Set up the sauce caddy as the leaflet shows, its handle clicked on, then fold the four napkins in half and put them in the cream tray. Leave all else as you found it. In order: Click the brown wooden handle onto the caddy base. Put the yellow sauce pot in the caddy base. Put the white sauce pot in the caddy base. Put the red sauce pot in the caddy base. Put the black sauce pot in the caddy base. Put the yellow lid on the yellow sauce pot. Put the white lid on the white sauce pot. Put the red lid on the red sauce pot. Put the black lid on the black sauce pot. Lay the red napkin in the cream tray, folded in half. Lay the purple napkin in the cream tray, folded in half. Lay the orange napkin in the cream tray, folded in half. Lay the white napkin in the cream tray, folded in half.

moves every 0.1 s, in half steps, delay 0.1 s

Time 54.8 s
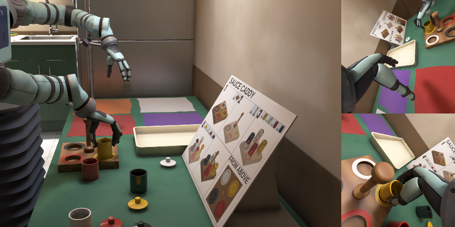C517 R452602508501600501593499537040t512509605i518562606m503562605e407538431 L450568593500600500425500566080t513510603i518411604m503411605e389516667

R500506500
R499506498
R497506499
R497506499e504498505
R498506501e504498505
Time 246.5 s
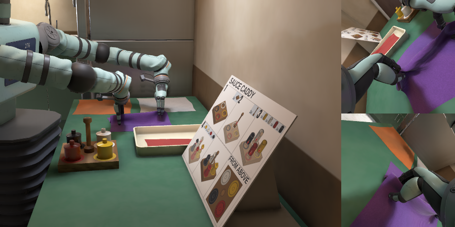C517 R450615603500600501494499600016t513522605i517552606m504550606e434552512 L490608612500600499486501599000t517465603i518452603m505462605e422555661

Rt500505500i500493500m500494500
Rt500505500i500493500m500494500
Rt500505500i500493499m500494499
Rt499505500i500492498m500494499
Rt499505500i500493498m500494500
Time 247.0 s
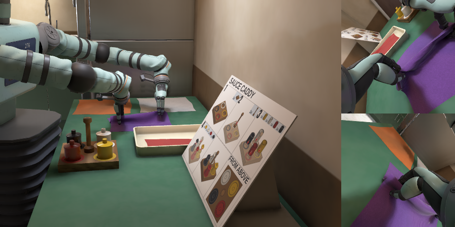C517 R450615603500600501494499600002t513528605i517543606m504543605e434552512 L490608612500600499486501599000t517465603i518452603m505462605e422555661

Rt500506500m500495500
Rt500507500
Rt500508498
Rt501515495i499491496m500495497
Rt501521492i498487494m500492496
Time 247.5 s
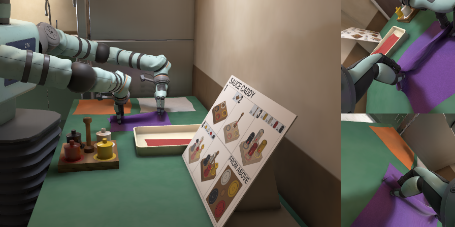C517 R450615603500600501494499600000t513529606i518542605m504540606e434552512 L490608612500600499486501599000t517465603i518452603m505462605e422555661

Rt502522492i498486494
hold
hold
hold
hold
R497492499 L499492498
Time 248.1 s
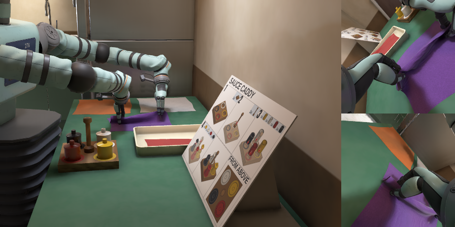C517 R450614603500600501494499600000t513528606i518541605m502539606e434552512 L490608612500600499486501599000t517465603i518452603m505462605e422555661

R497486499 L498486496
R496478497 L498480496
R496470497e506478499 L498476496
R496462497 L498470496
R496456497 L498464496
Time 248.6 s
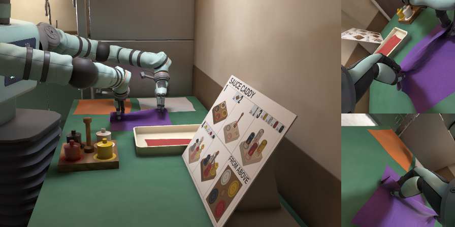C517 R450608603500600501494499600000t513528606i518540605m502539606e436547511 L491603611500600499486501599000t517465603i518452603m505462605e423552662

R496452497e506466499 L497462495
R497452499e506456504 L497462495
R499452498e505460502 L498462496
R496452497 L500464496
R496452497 L499464494
